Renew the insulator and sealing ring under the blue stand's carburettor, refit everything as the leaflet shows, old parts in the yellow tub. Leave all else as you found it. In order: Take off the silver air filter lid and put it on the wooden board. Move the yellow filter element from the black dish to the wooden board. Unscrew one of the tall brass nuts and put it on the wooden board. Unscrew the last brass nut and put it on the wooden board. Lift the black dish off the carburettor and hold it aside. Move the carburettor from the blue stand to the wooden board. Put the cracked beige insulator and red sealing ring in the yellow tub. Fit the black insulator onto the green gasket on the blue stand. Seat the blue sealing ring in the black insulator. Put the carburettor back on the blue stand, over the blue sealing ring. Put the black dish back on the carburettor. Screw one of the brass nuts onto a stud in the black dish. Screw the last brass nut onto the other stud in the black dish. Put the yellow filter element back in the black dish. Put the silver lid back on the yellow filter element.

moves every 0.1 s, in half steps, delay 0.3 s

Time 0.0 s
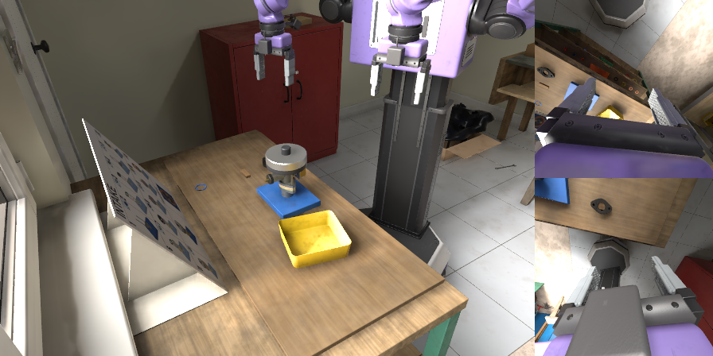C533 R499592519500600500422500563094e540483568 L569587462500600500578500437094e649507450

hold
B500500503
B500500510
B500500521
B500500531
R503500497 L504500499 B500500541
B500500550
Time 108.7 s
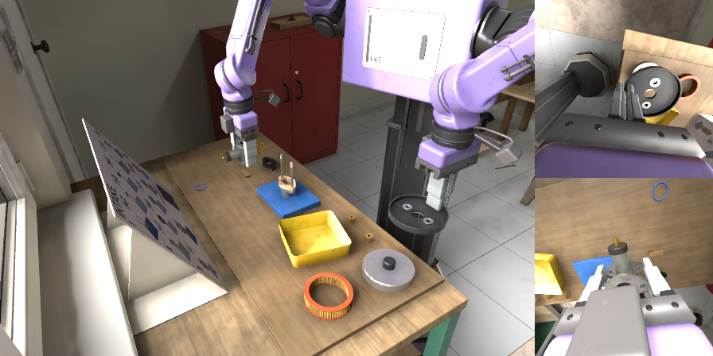C533 R475622459501600500452500588066e506503503 L569608387500600500412500453004e639508395

R499562501
R501546501
R503526500
hold
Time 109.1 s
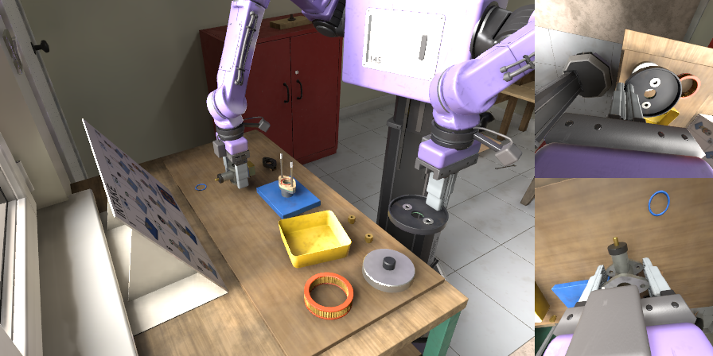C533 R470640461501600500453500588066e498514498 L569609387500600500412500453004e639508395

hold
hold
R500500500500500500514
R500500500500500500512
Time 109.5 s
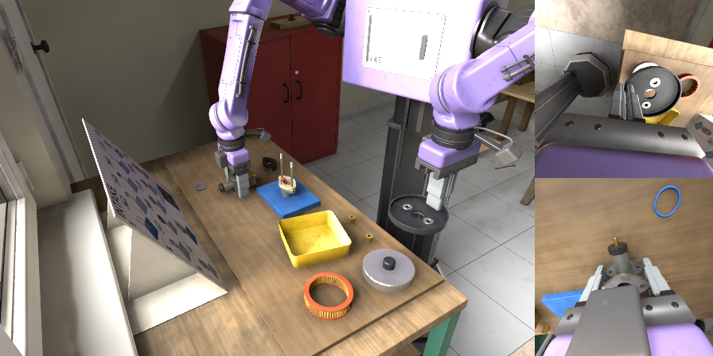C533 R470646461500600500452500588066e497519495 L569608387500600500412500453004e639508395

hold
hold
hold
hold
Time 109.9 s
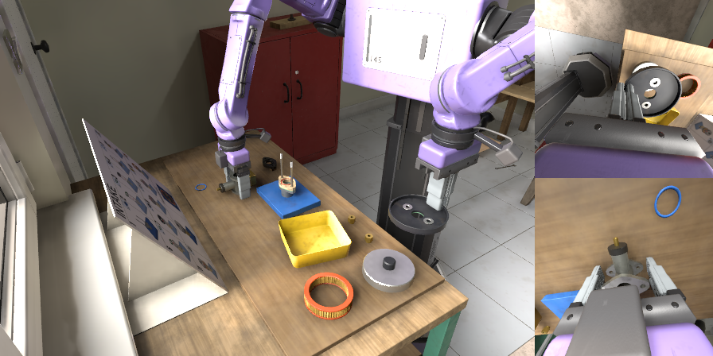C533 R470646461500600500452500588078e497519495 L569608387500600500412500453004e639508395

R501482501
R500462500
R500440500
R500430500
R506422500e519448532
R510418496
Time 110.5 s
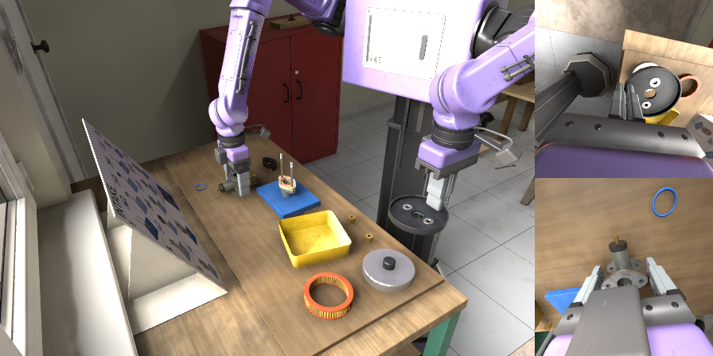C533 R470642461500600500452500588078e497517496 L569609387500600500412500453004e639508395

R528420489
R551428480
R579436469
R597440461
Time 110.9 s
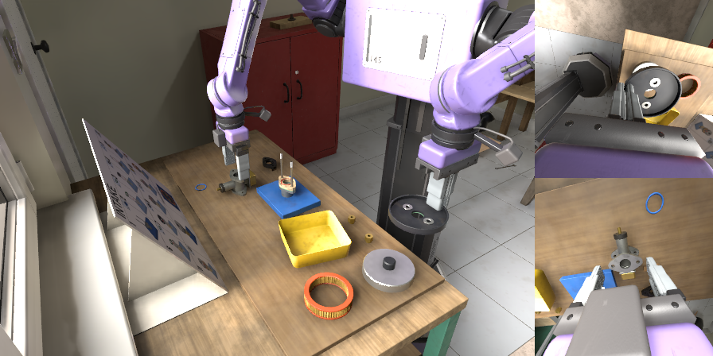C533 R471629461500600500452500588078e501508501 L569608387500600500412500453004e639508395

R606442456
R606446456
R595456461
R578470470
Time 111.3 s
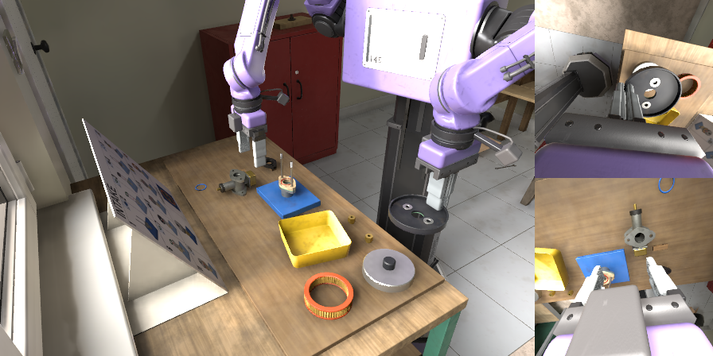C533 R484617455500600500452500588078e511500502 L569608387500600500412500453004e639508395

R552492479
R531510486
R514514494
R504510499
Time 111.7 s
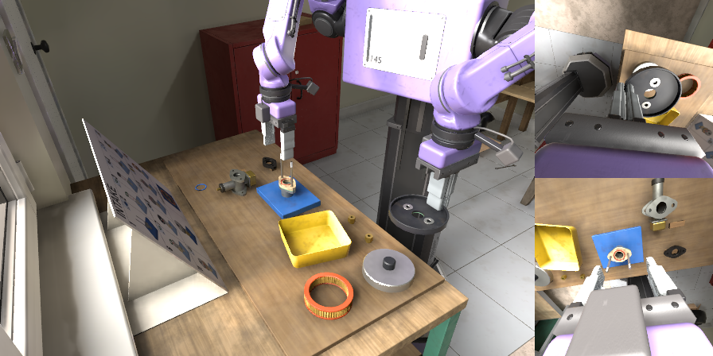C533 R500610449499600500452500588078e523495502 L569608387500600500412500453004e639508395

hold
R500500500
hold
hold
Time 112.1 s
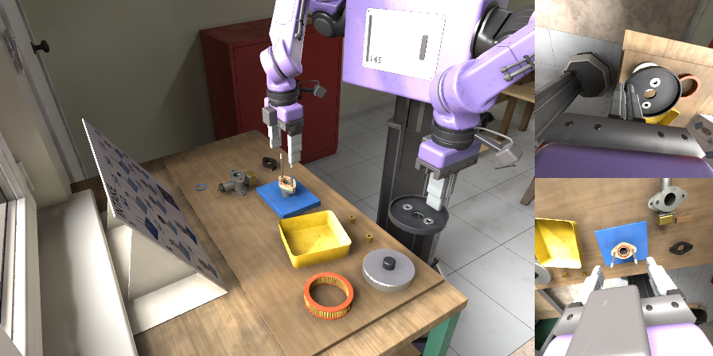C533 R502612448500600500452500588078e524495500 L569609387500600500412500453004e639508395

R500518500507500504500e497512483
R501536499513502507500e496526467
R503556500513502507500e483536460
R501566499e479540462
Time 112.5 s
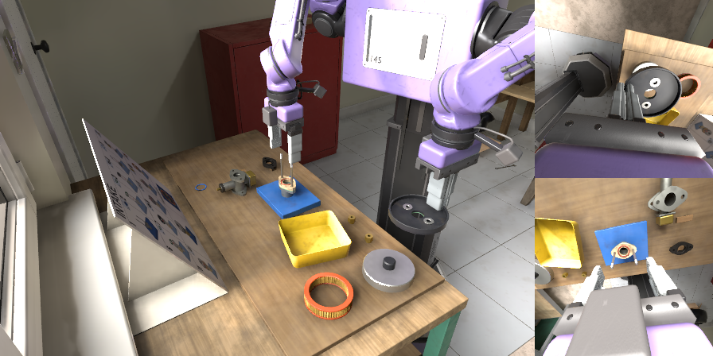C533 R502612447500600500452500588078e524495500 L569608387500600500412500453004e639508395

R500572500504500501500e477542463
R499574501e477544466
R500568503e474542472
R501558501e477536477
